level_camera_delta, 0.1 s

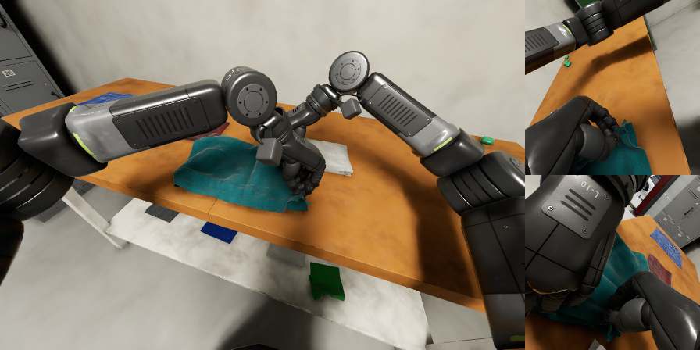R 70 289 381, 0 100 0, -100 0 3, 0, tips 16 41 125, 19 55 126, 4 50 126, -13 47 122, -27 49 110. L 88 289 260, 0 100 0, -99 0 -12, 0, tips 17 -46 121, 21 -58 126, 5 -54 124, -13 -51 122, -27 -52 109. Head -10 30. Camera 1212, 3 69 73, 100 -4 0

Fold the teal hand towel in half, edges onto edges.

R501507501500508501500t504534482i500480491m500491495r500501500l500500500 L498518502500512500500t502480490i499518492m500507496r500500500l500500500 E499500
